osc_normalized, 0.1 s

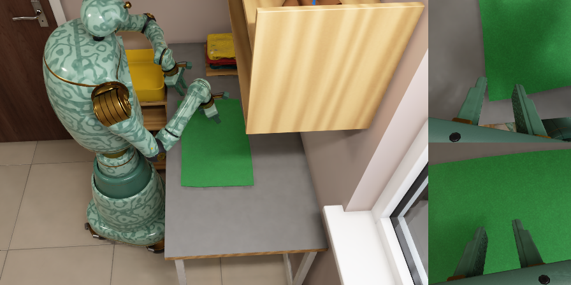R 453 -88 909, 36 8 -93, 2 -100 -8, 33. L 355 116 906, 34 -6 -94, -52 -85 -13, 33. Base. Camera 131 -1204 2193, 17 60 -78, 96 -27 0

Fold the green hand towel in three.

[0.000, 0.000, 0.000, 0.000, 0.000, 0.000, 0.41, -0.020, -0.057, -0.003, -0.013, -0.003, -0.012, 0.40, 0.027, 0.029, 0.024]
